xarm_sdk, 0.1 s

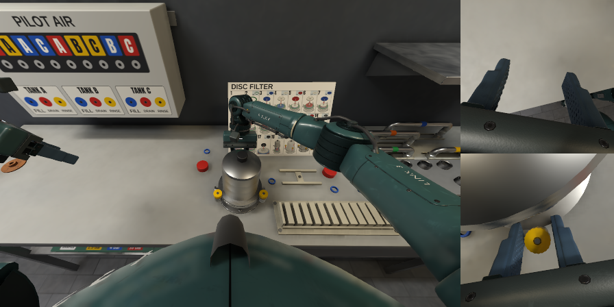R 500 -33 80, -38 0 -92, 1 100 0, 31. L 379 396 266, 38 -18 -91, -42 -91 0, 60. Base. Head 0 47. Camera 109 -1 555, 68 0 -73, 0 -100 0
right.set_servo_cartesian([500.2, -33.0, 80.5, -179.9, -22.6, 179.2])
right.set_gripper_position(241)
left.set_servo_cartesian([378.9, 395.5, 265.9, 180.0, -24.6, -25.0])
left.set_gripper_position(463)
base.move(0.0, 0.0, 0.0)
head.move(0.0, 46.9)

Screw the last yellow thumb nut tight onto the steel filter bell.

right.set_servo_cartesian([505.2, -40.0, 80.5, -180.1, -22.8, 179.1])
left.set_servo_cartesian([378.7, 396.1, 265.4, 180.0, -24.7, -25.0])
base.move(-0.1, 0.1, 0.0)
